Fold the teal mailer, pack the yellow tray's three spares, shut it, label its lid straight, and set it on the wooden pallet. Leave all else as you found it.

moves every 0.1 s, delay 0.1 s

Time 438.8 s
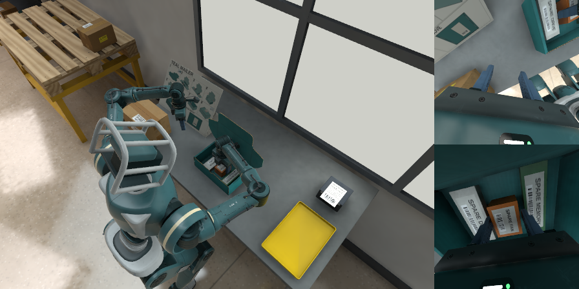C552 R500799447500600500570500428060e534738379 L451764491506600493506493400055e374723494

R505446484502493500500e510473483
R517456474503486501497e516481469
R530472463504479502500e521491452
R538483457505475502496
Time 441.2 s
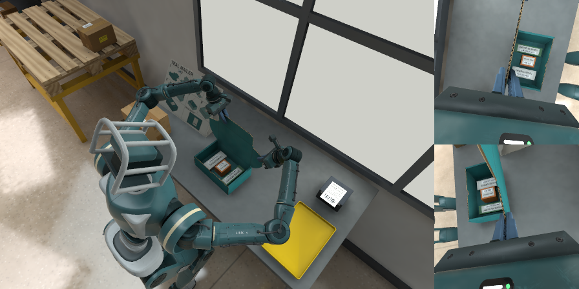C552 R542762435454577545572502570002e546739340 L505742474547587488431528433006e406717492

R499500500500500500500 L493507495525500473504e460502508
L494509495525500474500
L494510495524500475500
L496513496522500477500
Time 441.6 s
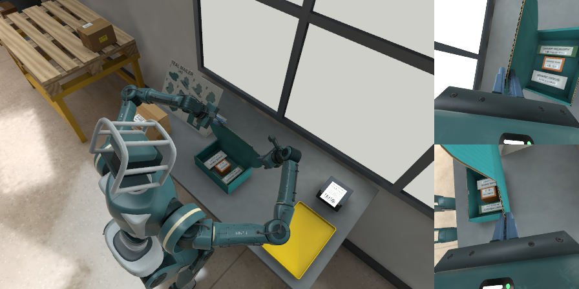C552 R542763435455577546572501570002e546739340 L502743471577561516451574453009e392720495

L498512498522500477500
L498512499521500478508
L498514499519500480500
L499517499516499483510
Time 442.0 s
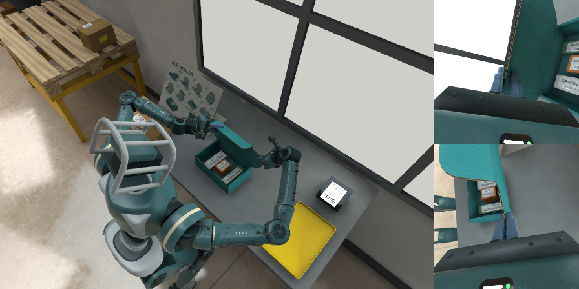C552 R542763435455577546572501570002e545739340 L501747470592525530480596481018e388734496

L500520500511499488500
L501521501505499494507
L502518502
L502517503e502507499
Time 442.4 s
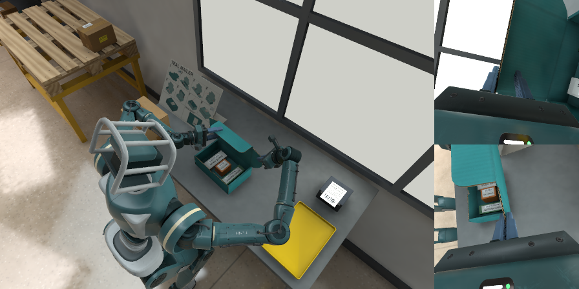C552 R542763435455577546572501570002e545739340 L500753469595506532495600495037e388745496

L502516504e501502500
L502511503
hold
hold
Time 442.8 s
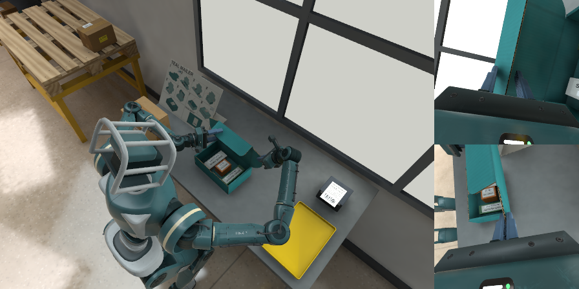C552 R542763435455577546572501570002e546739340 L501756469595506532496600495037e388745496

L500499502499500502486
L500491501499500503483
L500484502496499506500
L501482503493499509509
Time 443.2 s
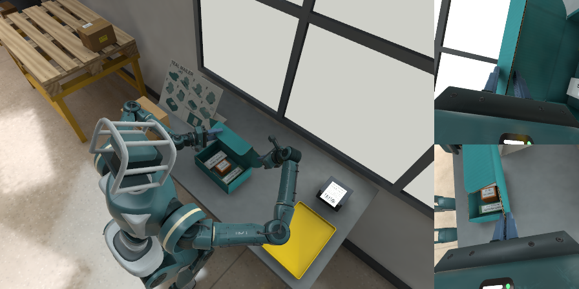C552 R542763435455577546572501570002e546739340 L500752469595508532494600494021e388741496

L498486509488499514500
L494491514483499519500
R500500500 L491492515480499521500
L485491518480500521506
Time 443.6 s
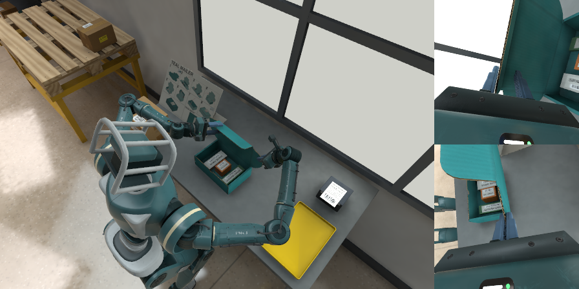C552 R542762435454577545572501570002e546739340 L499747473589534529473593474034e385727496

L472490527481500520500
L465489536480500519505
L468491539478500522500e484495497
L475499537475501523500
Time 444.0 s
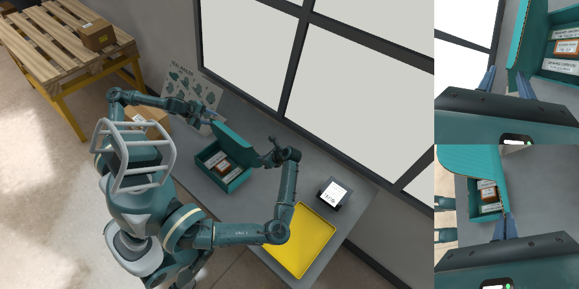C552 R542762435454577545572502570002e545739340 L487742486575565515449570450045e374720494

L485520530470505520500
L494539524466506515496
L500548519465506513500
L507542510469505511487
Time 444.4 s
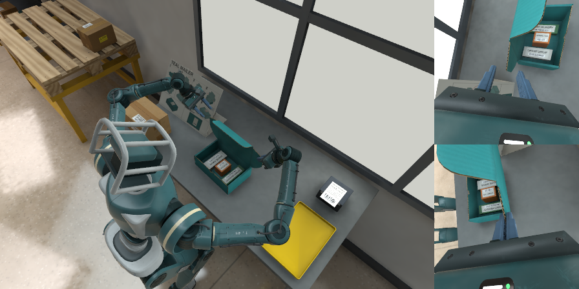C552 R542762435454577545572502570002e546739340 L482752499554581476431526432041e382727496

L519525491481503507500
L525510478493501503480e525501499
L518502481499500501500e513498499
L508500491500500500480e507499500
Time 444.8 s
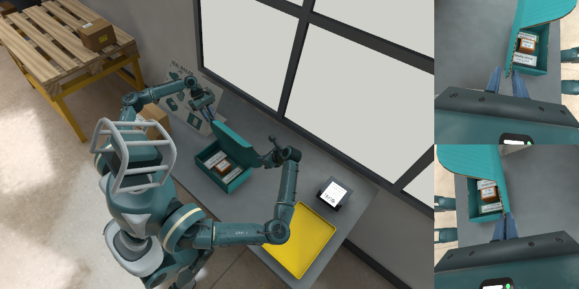C552 R542762435454577545572502570002e546739340 L489762494545577455427503432015e394730496

L503501497
R498500499501503499500 L501500497501497500500
R494500495503512497500 L498501494502488498500
R488501492506523495500 L494502490503478496500
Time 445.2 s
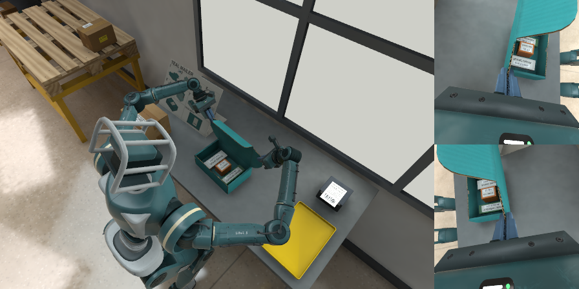C552 R542763434457577548575500567002e545739335 L490762493547577456430503429002e390730496

R484502491507531495500 L491503486503470495500
R482503491508534496500 L490505484502465494500
R482503493508532498500 L492505483501466494500e467492495
R484504496507529499500 L494506484500470494500e480492496
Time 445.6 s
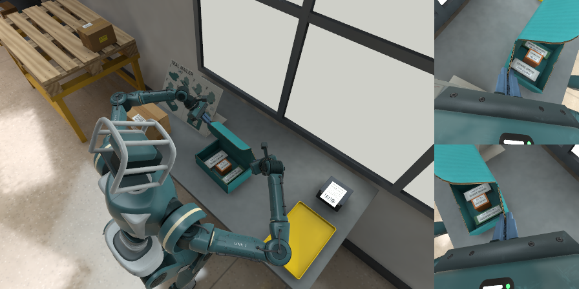C552 R535763430490573568596489526002e543739318 L486762488567573486468511406002e373728495

R485504497507527500500e499506496 L496506485500472494500e492499499
R485504499507527500500e501517508 L497507485499472494500
R485505500507528501500e503527521 L498507485499472494500
R486505502508529501500e504527533 L499507485499472493500
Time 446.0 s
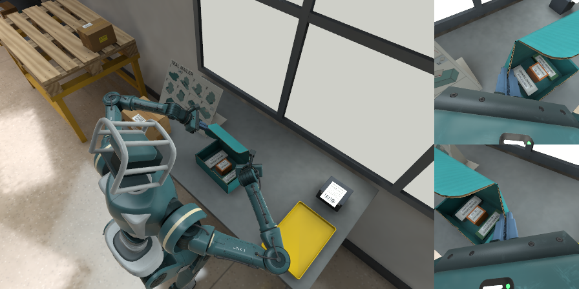C552 R529765428521565573598487483002e543745320 L484764482574565517512513402002e372729495

R485506503510532502500 L501508485498469492500
R484506505512537503500 L503508483497463489500
R484506506513538504500 L504508484496462488500
R487505507512533504500e487520570 L505507487496467489500
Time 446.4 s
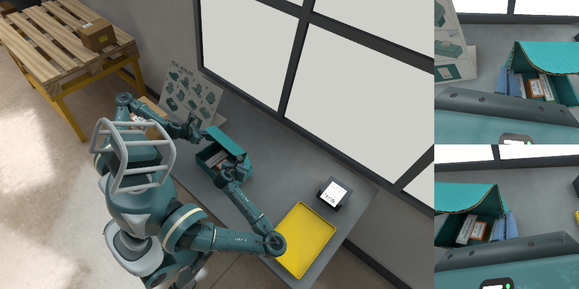C552 R523767429555555563577496436003e542757346 L484765475566554552560504420002e396734496

R489503506510524503500e493493551 L505505490497476491500
R493502505506515502500e502464533 L503504494498485495500
R501499501500500501510e510453501 L501502500500500501510
R509497497491480500505e517459457 L498500508501521510505
